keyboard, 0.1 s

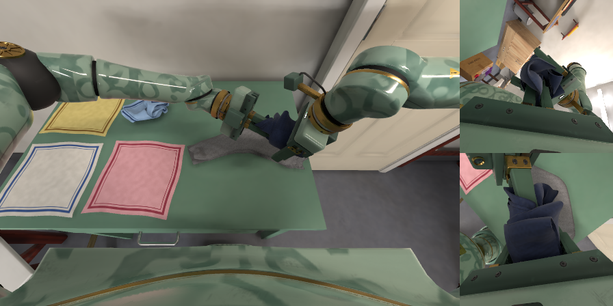R 128 352 226, -30 94 16, 47 0 88, 69. L 104 320 237, 87 14 -48, 34 -87 36, 6. Base. Head 0 60. Camera 1302, 0 87 50, 100 0 0

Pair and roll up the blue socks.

R> x3 L> x6
